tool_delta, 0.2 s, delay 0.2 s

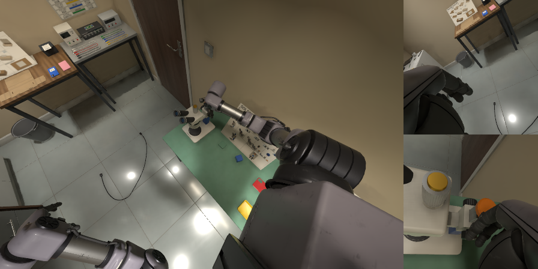R 56 755 492, 7 91 -40, -17 41 90, 60, tips 15 9 124, 24 84 126, 5 85 125, -14 85 121, -36 84 110. L -482 571 -63, 0 100 0, 84 0 -54, 96, tips 15 12 123, 26 -105 124, 5 -106 125, -16 -106 122, -40 -102 103. Base. Head -57 66. Camera 1057, 0 91 41, 100 0 0

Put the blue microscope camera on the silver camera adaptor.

R445469577509491445501t500500500i500500500m500500500r500500500l500500500 L500500500500500500500 B500500500
